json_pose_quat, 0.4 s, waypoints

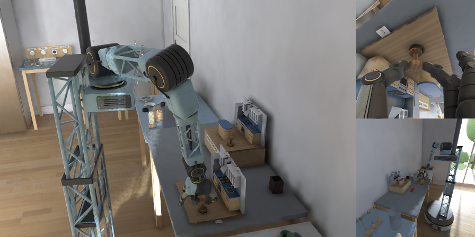R 447 -176 79, 16 38 -91, -93 37 -1, 26, tips 0 -26 176, 30 94 177, 0 23 178, -30 95 176. Base. Camera 301 -1463 1046, 3 92 -40, 100 -5 -3
{"arm": {"position": [0.447, -0.176, 0.079], "rotation": [0.178, -0.550, 0.808, 0.116], "gripper": 0.026, "thumb": [0.000, -0.026, 0.176], "index": [0.030, 0.094, 0.177], "middle": [0.000, 0.023, 0.178], "ring": [-0.030, 0.095, 0.176]}, "base": [0.000, 0.000, 0.000]}

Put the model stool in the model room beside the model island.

{"arm": {"position": [0.448, -0.172, 0.073], "gripper": 0.011, "thumb": [0.000, -0.016, 0.173], "middle": [0.000, 0.007, 0.173]}}
